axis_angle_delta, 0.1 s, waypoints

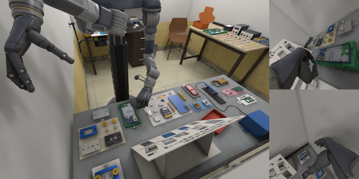R 613 -332 471, 38 43 -82, 58 -80 -15, 96, tips 15 -12 123, 21 106 124, 4 106 125, -13 107 122, -28 104 102. L 504 -19 53, 33 -18 -93, -59 73 -35, 1, tips 17 -35 106, 19 -57 108, 7 -44 64, -10 -41 57, -22 -41 52. Base. Camera 933 -218 654, -69 25 -68, 34 94 1

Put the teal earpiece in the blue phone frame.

right position: 0.1 0.0 0.1; rotation: 0.63 0.78 -0.01 0.2
left position: 0.4 -1.8 -0.5; rotation: -0.25 0.36 0.90 12.9; gripper: 0.0; thumb: 0.1 -0.4 -0.2; index: 0.1 0.4 -0.2; middle: 0.0 0.0 0.0; ring: 0.0 0.0 0.0; little: 0.1 0.1 0.0
base: -0.1 0.0 0.0
